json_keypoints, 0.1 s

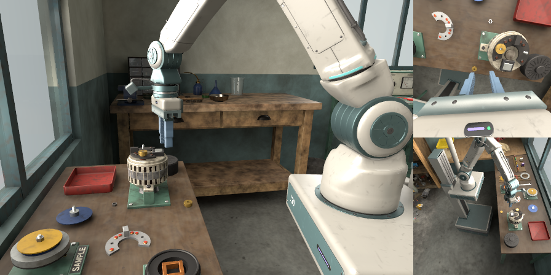R 489 -203 189, 0 0 -100, 45 -89 0, 33. Base. Camera 367 554 412, 2 -96 -27, -100 -2 2
{"arm": {"points": [489.0, -203.2, 308.5, 477.4, -179.1, 188.6, 501.3, -226.7, 188.5]}, "base": [0.0, 0.0, 0.000]}

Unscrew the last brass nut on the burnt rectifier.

{"arm": {"points": [521.2, -213.5, 319.4, 523.5, -186.8, 199.5, 519.9, -240.0, 199.4]}}
